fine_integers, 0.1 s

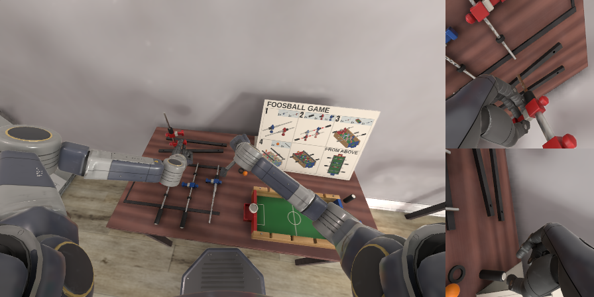R 545 -92 99, 29 -41 -86, 86 52 4, 17, tips 15 25 124, 15 69 125, 6 43 75, -10 40 66, -22 39 60. L 560 177 137, 100 0 -3, 3 -7 100, 8, tips 15 -35 123, 24 -59 125, 6 -57 124, -10 -41 59, -20 -38 54. Base. Head 0 53. Camera 109 0 701, 60 0 -80, 0 -100 0
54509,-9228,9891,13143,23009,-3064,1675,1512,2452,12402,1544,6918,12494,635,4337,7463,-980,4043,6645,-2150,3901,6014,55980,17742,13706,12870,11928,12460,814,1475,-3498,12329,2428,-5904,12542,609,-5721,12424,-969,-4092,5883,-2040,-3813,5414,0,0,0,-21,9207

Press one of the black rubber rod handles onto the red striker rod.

55174,-11178,8988,14622,22875,-3350,1683,1526,2439,12402,1532,6932,12491,600,4336,7482,-981,4043,6653,-2131,3904,6023,55987,18883,14334,12869,11921,12471,0,1797,-5736,11413,2135,-4589,12001,537,-4767,11963,-1003,-4040,5880,-1984,-3894,5417,4,8,-1,-28,9205
